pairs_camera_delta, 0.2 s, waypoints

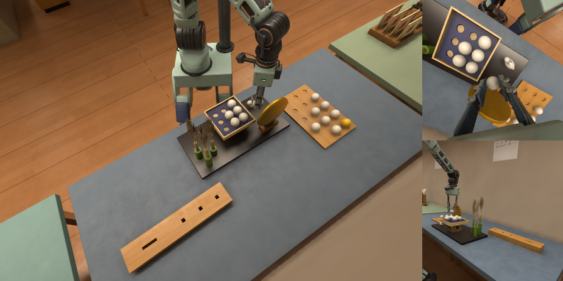R 179 -153 768, 8 46 88, 22 -87 44, 35. Base. Camera 772, -8 -47 -88

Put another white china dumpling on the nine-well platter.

position x=-42 y=+19 z=-27 rotation rx=-0.1 ry=-0.4 rz=+0.2 grip=-5 | base forward=+0 left=+0 turn_left=+0.0
